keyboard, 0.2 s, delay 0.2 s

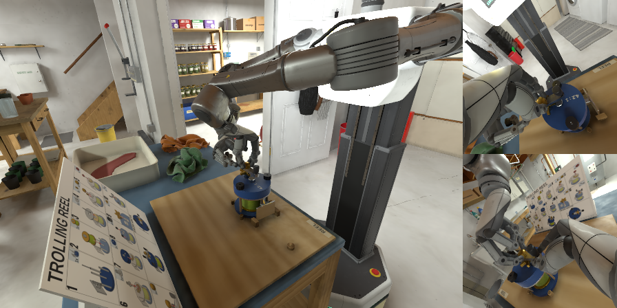R 5 351 671, 59 34 -73, -78 0 -63, 4, tips 16 36 134, 17 63 135, 7 48 68, -11 46 60. L 34 332 625, 1 100 0, -79 1 -61, 15, tips 16 -36 133, 26 -65 135, 6 -68 135, -11 -46 61. Base. Camera 498, -2 43 90, 100 4 0

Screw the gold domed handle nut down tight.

R> x4 L> f1 w1 e7 x14
